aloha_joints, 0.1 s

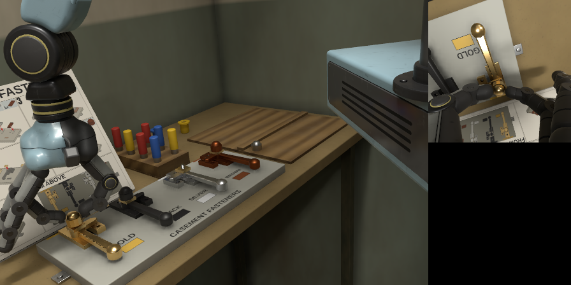R joints -63 48 13 104 -15 27 -31, 250 647 63, -3 7 -100, -42 91 7, 20, tips 0 -24 158, 30 105 172, 0 20 160, -30 106 171. Torso joints 621. Base. Camera -372 403 401, 94 -1 -35, -6 -99 -11
[-1.094, 0.835, 0.223, 1.806, -0.254, 0.470, -0.538, 0.13, 0.000, -0.024, 0.158, 0.030, 0.105, 0.172, 0.000, 0.020, 0.160, -0.030, 0.106, 0.171, 0.621, 0.000, 0.000, 0.000]

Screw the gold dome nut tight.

[-0.985, 0.869, 0.364, 1.783, -0.414, 0.537, -0.905, 0.16, 0.000, -0.025, 0.158, 0.030, 0.107, 0.170, 0.000, 0.022, 0.160, -0.030, 0.108, 0.170, 0.621, 0.000, 0.000, 0.000]
